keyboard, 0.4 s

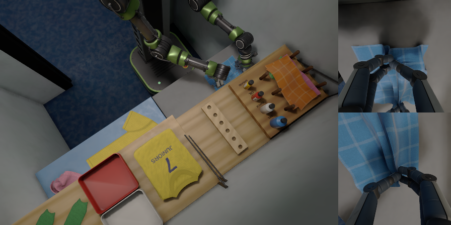R 294 1360 449, 23 95 -19, 39 -27 -88, 0, tips 0 5 141, 12 15 145, -12 16 145. L 437 1357 542, 3 100 -1, 44 -2 -90, 0, tips 0 -3 141, 12 -11 143, -12 -6 148. Base. Camera 1376, 0 98 19, 100 0 0

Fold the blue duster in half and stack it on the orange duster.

R> d1 f2 s1 i1 j1 thumb 0 -1 1 L> thumb 0 3 2 index 0 1 0 middle 0 -4 1
